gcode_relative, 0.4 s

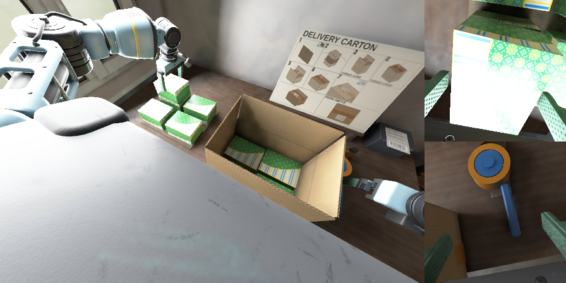R 423 -270 202, 50 -1 -87, -1 -100 0, 110. L 570 511 159, 1 21 -98, -100 4 0, 110. Base. Head 31 57. Camera 145 35 576, 46 28 -84, 51 -86 0

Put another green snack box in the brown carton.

T2 G91 G1 X0.0 Y0.5 Z-1.6 A0.0 B0.0 C-0.5 S110.0
